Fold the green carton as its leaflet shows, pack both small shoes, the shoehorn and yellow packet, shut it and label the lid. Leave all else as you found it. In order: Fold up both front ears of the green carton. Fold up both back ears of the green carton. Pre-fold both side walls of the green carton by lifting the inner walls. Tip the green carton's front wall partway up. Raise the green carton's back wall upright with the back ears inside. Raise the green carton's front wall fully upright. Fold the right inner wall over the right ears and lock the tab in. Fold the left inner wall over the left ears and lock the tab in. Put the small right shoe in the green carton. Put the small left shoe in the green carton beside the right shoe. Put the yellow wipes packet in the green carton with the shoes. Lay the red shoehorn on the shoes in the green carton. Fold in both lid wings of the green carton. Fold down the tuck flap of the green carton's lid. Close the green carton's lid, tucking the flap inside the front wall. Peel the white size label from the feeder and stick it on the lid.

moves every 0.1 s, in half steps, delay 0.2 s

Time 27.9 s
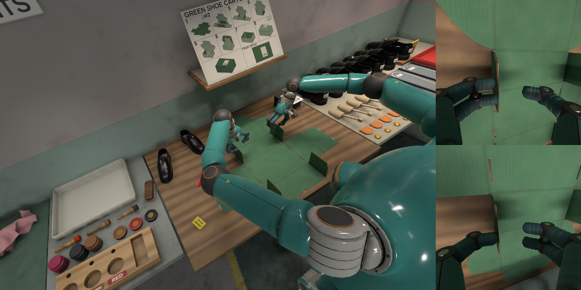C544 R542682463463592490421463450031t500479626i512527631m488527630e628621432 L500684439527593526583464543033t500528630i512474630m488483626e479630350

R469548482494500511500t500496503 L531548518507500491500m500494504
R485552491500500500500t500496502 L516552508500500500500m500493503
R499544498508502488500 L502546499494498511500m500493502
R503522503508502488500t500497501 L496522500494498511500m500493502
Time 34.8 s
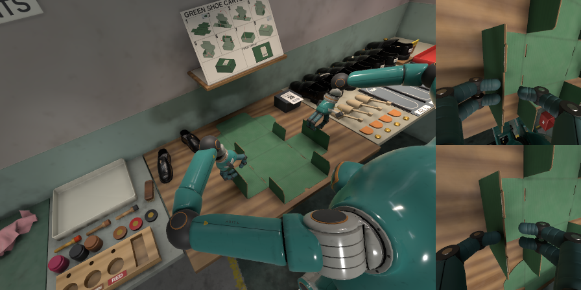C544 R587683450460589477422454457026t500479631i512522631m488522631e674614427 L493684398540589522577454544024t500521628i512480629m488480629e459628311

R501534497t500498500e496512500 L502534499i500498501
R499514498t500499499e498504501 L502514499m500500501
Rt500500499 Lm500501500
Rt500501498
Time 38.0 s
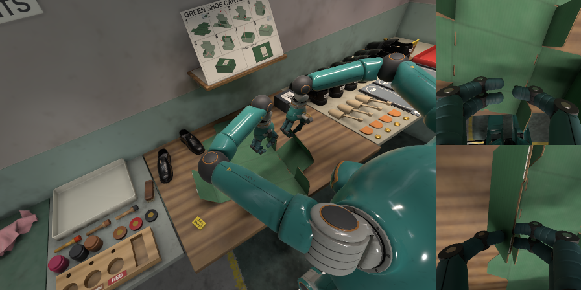C544 R557667433492600495413491451009t500486630i512513631m488512631e636602433 L524669415507600504587492548009t500513628i512487629m488487630e478616351

R505502502t500497500i500503500m500504500 L495500498499500498500t500504503i500497502m500497502
R530500516497500508500t500487500i500513500m500512500 L471498482503500492500t500507502i500494502m500494502
R557496533492500516500t500482499i500515500m500514500e584500500 L443496467508500484500t500513502i500488502m500488502
R573488541492500516500t500482499i500512500 L427488459510500483500t500515502i500486501m500486501
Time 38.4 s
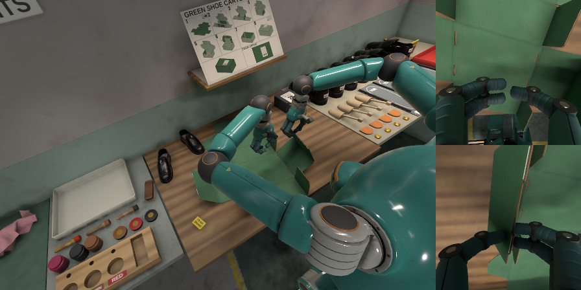C544 R559667434490599495413489451016t500483630i512516631m488516631e639602434 L522669414510599505587489548009t500513629i512487630m488487630e475616349

R575476541492500512500t500491499i500505500 L424476458506500489500t500511500i500489500m500489500
R567460537t500500499 L433460463
R557448528499500498500t500504500 L447448472
R538438502500500496500 L474438494496500506500
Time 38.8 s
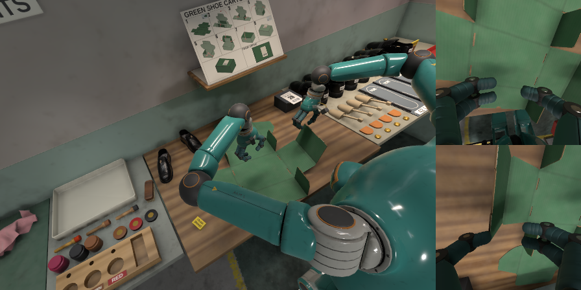C544 R574662443481598490415478452042t500468629i512527631m488526631e658601432 L507664405518598510585479548036t500527630i512474631m488474631e464615332

R518436469500500494500 L502436521495500509500
R508454434497500497500t500501500e511468491 L534452551495500509500
R504478410494500500500 L551474572495500509500
R508502397492500501500 L563496580495500509500
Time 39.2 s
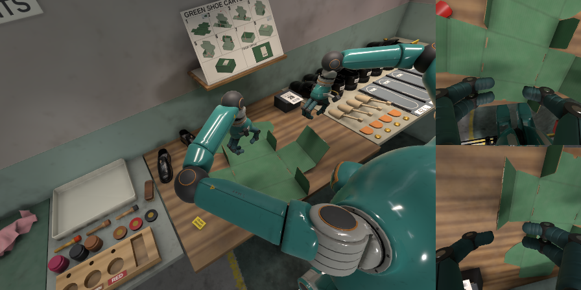C544 R580650437484598489414481452038t500471629i512527631m488527631e663594429 L506651409514599507586484548038t500528629i512473631m488473631e467608338

R510514399492500501500 L570508581496500506500
R511524400491500504500 L574518580496500506500
R510530403493500503500e514504497 L572524576499500507500
R508546410493500503500e503510501 L562546567500500506500
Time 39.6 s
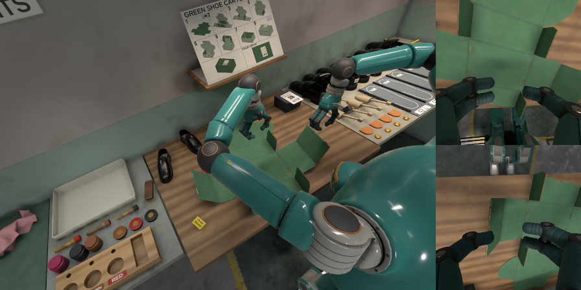C544 R581652415482597484415477453038t500471629i512527631m488527631e667594428 L520652426509600503587491549038t500528629i512473631m488473631e484607358

R504560416495500504500 L554568558500500504500
R503574428494500502500 L542590545
R500572437495500504500 L536588539501500502500
R500568446 L529584529
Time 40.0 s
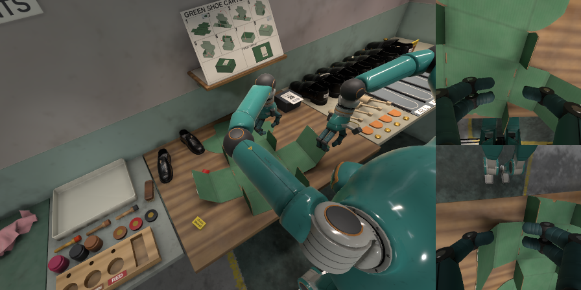C544 R583665397480596481415473455038t500471629i512527631m488527631e666598429 L532665439505600502587494549038t500528629i512473631m488473631e500612369

R500556457496500502500 L524568522
R501530476 L512538514
L504514505
R500500500 L500500500
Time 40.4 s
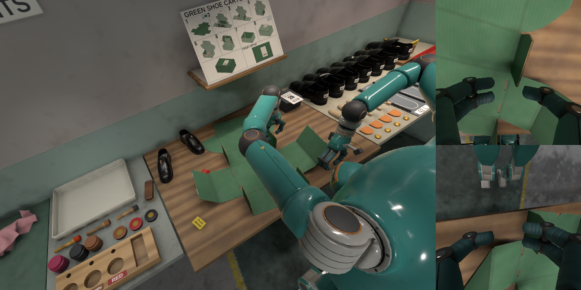C544 R583676388479595478415471455038t500471629i512527631m488527631e662606431 L537680444505600502587495549038t500528629i512473631m488473631e509619372

hold
hold
hold
R500470500t500501500i500499500m500499500 L471478492t500498500i500502500m500502500
R501442502t500503499i500497499m500497499 L440456481
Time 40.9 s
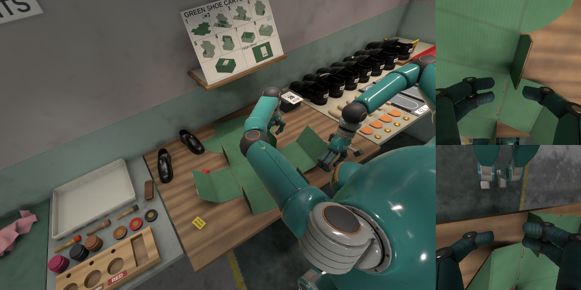C544 R583676388479595478415471455038t500471629i512527631m488527631e662606431 L537680444505600502587495548038t500528629i512473631m488473631e509619372

R499430507502502499500t500501500i500499500m500499500 L421446470
R495438515t500503499i500497499m500497499e510458492 L415456461499502498500
R493462531502504499500t500500501i500499500m500499500e510472494 L411476452500504496500
R492488544503506501500t500502499i500498499m500498499e513488495 L411494441502506495500
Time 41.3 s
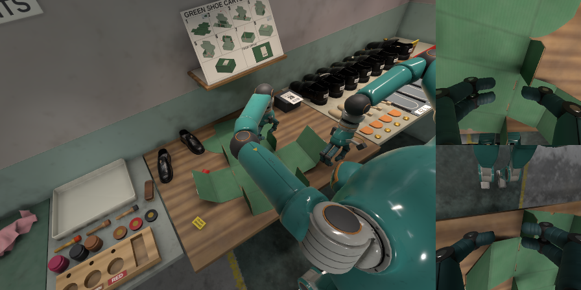C544 R583665389479595479415471456035t500473629i512525630m488525630e664598430 L524671439505600502587495548035t500526629i512475631m488475631e495614366

R493502551504508498500t500500501i500501500m500501500 L411508435501508493500
R492500553504508498500 L411504435503508492500
R492502553504508500500i500501501 L411506435501508493500
R492502553504508500500 L411508435502508495500
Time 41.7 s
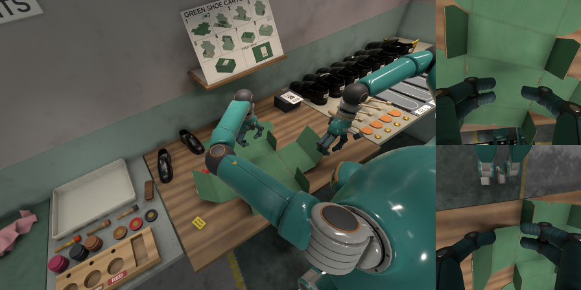C544 R581661398478596482413473459033t500474629i512524630m488524630e666596429 L505670426509599504589490544034t500526629i512475631m488475631e476615350

R492502553504508500500 L411506437504508494500
R491502551504508498500 L411508435501508493500
R491502551506508498500 L411508435501508493500
R492500553506508500500 L413506436501508493500
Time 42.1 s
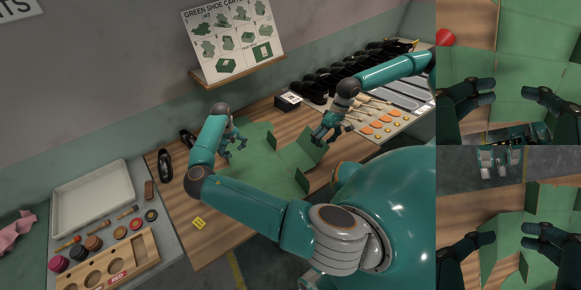C544 R579662410477596486411473464034t500474630i512525631m488525630e666597429 L486671412514599506591485538034t500526629i512475631m488475631e465616333

R492500553504508500500 L411506437503508492500
R493502552504508500500 L411508437503508492500
R501510549503506501500 L412514439503508492500
R512518545502506504500 L413522445503506492500
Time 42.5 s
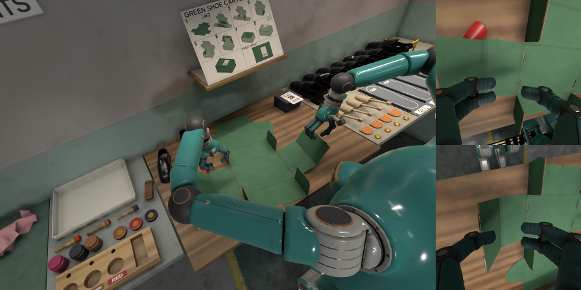C544 R577662422477597490409475468034t500474630i512525631m488525630e665598429 L467673398520598506592479532034t500526629i512475631m488475631e459616318

R529538534499504509500e538510487 L426540461504504488500
R537554522497502514500 L447554476505500485500
R520558507497500514500 L482556494504500488500
R494552496496500512500 L515548505503500490500
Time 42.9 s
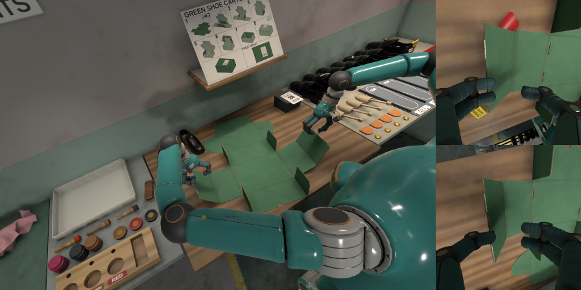C544 R581668430472596491409471472034t500474630i512525631m488525630e672601427 L450679388528595508591470528034t500526629i512475631m488475631e458619313

R468530490496500512500 L540522514504500490500
R456512488496500512500 L554498517504500488500
R453504485496500512500 L562486520504500488500
R453506485495500515500 L564490519505500485500
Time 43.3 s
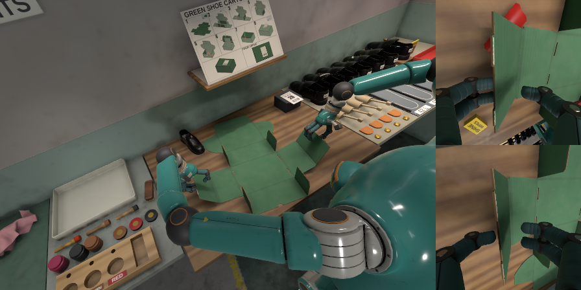C544 R578677429463592488412461472034t500474630i512525631m488525630e672606428 L454687389537592511588462527034t500526629i512475631m488475631e459624313

R461516488495500515500 L554506517505500485500
R470524491496500512500 L542518513504500488500
R482518494 L525514507501500493500
L510504503
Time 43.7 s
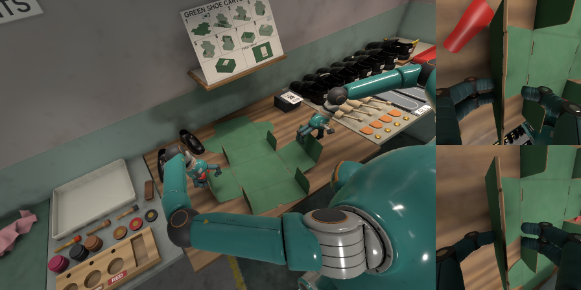C544 R569679426454588485416452474034t500474630i512525631m488525630e668612429 L467686393545588514584453526035t500526629i512475631m488475631e459627313

R500500500
hold
Ri500496500m500496501 L500502500t500497500
R503502501i500495500 L497504499t500496500
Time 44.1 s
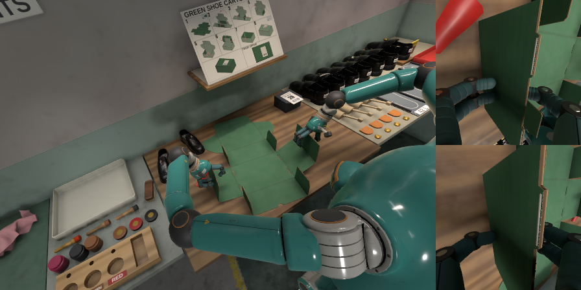C544 R567680426453587485417450474034t500474630i512525631m488525630e668612429 L469687394547587514583451526035t500526629i512475631m488475631e459627313

Ri500495500m500495500 L493508499
R505504502i500495500m500495500 L493510499t500497500
R505504502i500495500m500495500 L493510499t500497500
R505504502i500495500m500495500 L493510499
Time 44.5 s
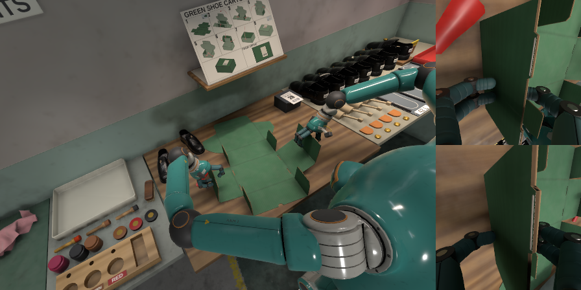C544 R568681426453587485417450474030t500474630i512521631m488521631e668612429 L468688393547587514583451526031t500523629i512475631m488475631e460628314

R505502502i500495500m500495500 L493508499t500498500
R507504501i500495500m500495500 L493508499t500498500
R507504501i500495500m500495500e506494500 L493508499
R505504502i500495500m500495500e504494500 L493510499t500498500
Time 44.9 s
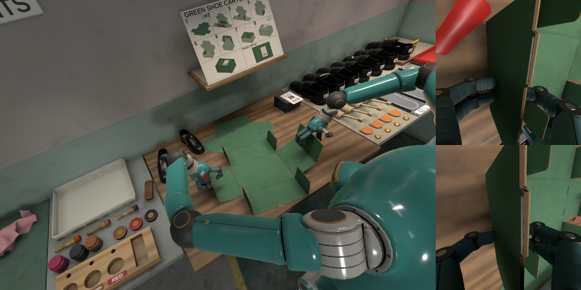C544 R569681427453587485417450474024t500474630i512515631m488515631e669612429 L466690393547587514583451526029t500520630i512475631m488475631e460629314

R504502500i500495500m500495500 L493508499
R503500501i500495500m500495500 L496504500502500499500t500498500
Ri500495500m500495500
Rt500505499i500499499m500499499
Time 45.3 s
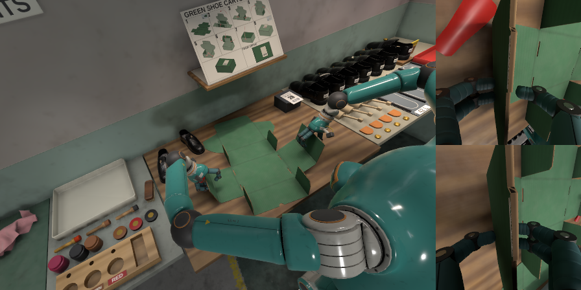C544 R570682427453587485417450474019t500474630i512510631m488510631e670612429 L465692393547587514583451526027t500518630i512475631m488475631e460629314

Rt500509498i500498498m500498498 L500500500t500499500
Rt500514495i500495496m500495496 Lt500504500
Rt500516492i500491494m500491494 Lt500500498i500503499m500504499
Rt500513493i500491494m500491494 Lt500495495i500508497m500508497
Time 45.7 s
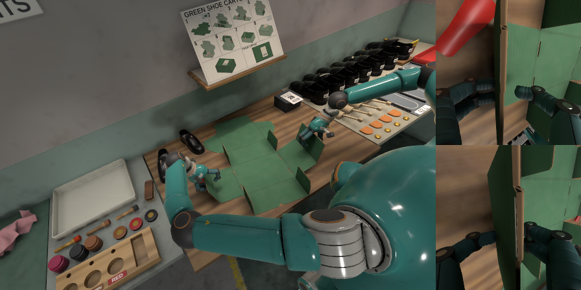C544 R570682427453587485417450474010t500479629i512506630m488507630e670612429 L465692393548587515583450525026t500517630i512475631m488475631e460630314

Rt500512495i500490496m500490496 Lt500488493i500512495m500512495
Lt500489494i500511496m500510496
Rt500512495i500491497 Lt500491496i500508497m500508497
Rt500513493i500491496m500491496 Lt500494499i500506499m500506499
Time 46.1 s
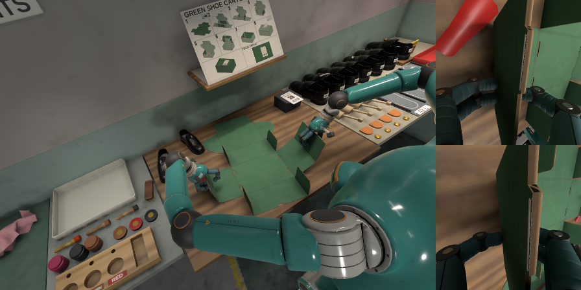C544 R571682427453587485417451474000t500486627i512502627m488502627e670612429 L465692393547587515583450525012t500511625i512483627m488483627e460630314

L503500501i500506499m500506499
R504502509501498502500i500491495 L515498500500498500500t500495499i500507499m500507499
R513502521501494502500 L531496502500494500500t500493498i500509498m500509498
R518502527498492501500 L540494503500492500500t500492497i500510497m500510497
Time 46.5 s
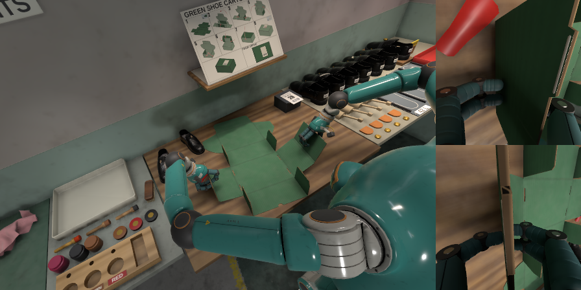C544 R571682427453587485417451474000t500486628i512501628m488501628e671612428 L465692393547587515583451526005t500507624i512485627m488485627e460629313

R520502528498492501500 L543492504499494498500t500492495
R518502529500492500500 L543492504499494498500t500491494i500511495m500511495
R518502529500492500500 L543494504499492498500e496490491
R518502529500492500500 L543494504501492497500
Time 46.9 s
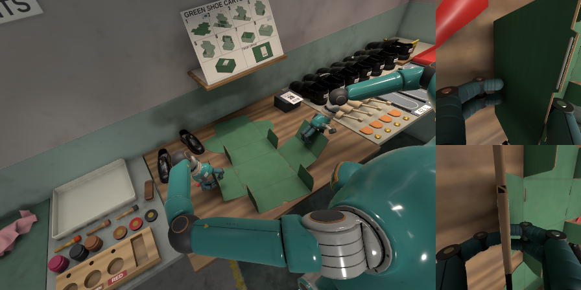C544 R575682433454587482419451469000t500486628i512501629m488501629e673612427 L471690393546587516582452530005t500507626i512485629m488485629e459628310

R518504529500492500500 L545492505501494497500
R518504529500492500500 L545494505499494498500
R518502527500492500500 L545494505499492498500
R518502527500492500500 L545494505501492497500
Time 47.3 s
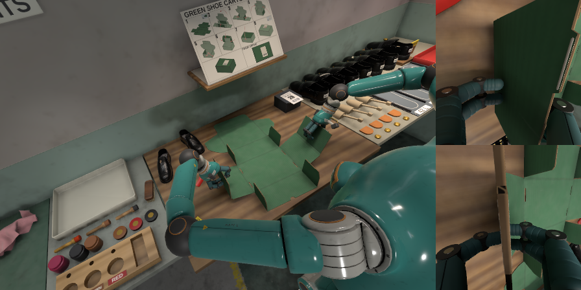C544 R580682439456587480420451465000t500486628i512501629m488501629e674612427 L479688393544588519580452535005t500507626i512485628m488485629e458626308

R518504527500492500500 L545494503501494497500
R518504527500492500500 L543494504502494499500
R518504527500492500500 L543494504501494497500
R511502517 L530496505501496497500
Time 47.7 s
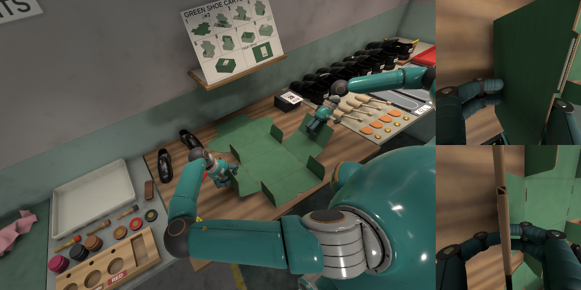C544 R584683445457588478422452460000t500486628i512501629m488501629e675613427 L487687393542588521578453540005t500507626i512485628m488486629e458625307

L517498504
hold
R497502499
Rt500511493i500493496m500493496
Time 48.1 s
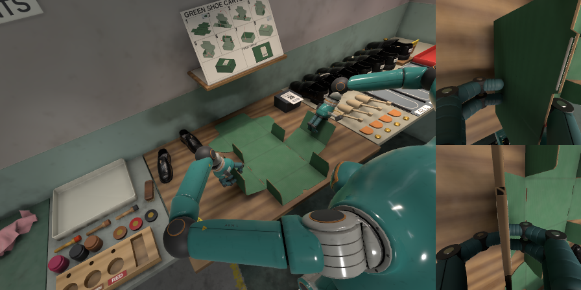C544 R587683449458588477423452458000t500486628i512501629m488501629e675614427 L491686394542588523577453542005t500507626i512486628m488486628e458625307

Rt500504498i500497499m500497499
Rt500499500i500501500m500501500
Rt500498500i500502500m500502500
Rt500497500i500503500m500503500
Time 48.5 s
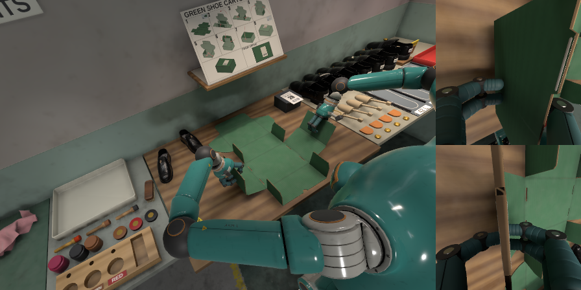C544 R587683449458588477423452458000t500485628i512501629m488501629e675614427 L491686394542588523577453542004t500507626i512486628m488486628e458625307

Rt500497500i500504500m500504500
Rt500496501i500511500m500511500
Ri500510501m500510501
Rt500499501
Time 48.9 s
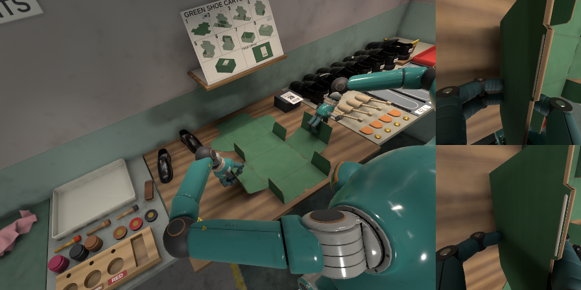C544 R586683449458588477423452458007t500481628i512505629m488505629e675614427 L491686394542588523577452542001t500505624i512487628m488487628e458625307

Rt500500501
Rt500501502i500501501m500501501
Rt500506500 Lt500493498i500510496m500510496
Rt500508498i500498499m500498499
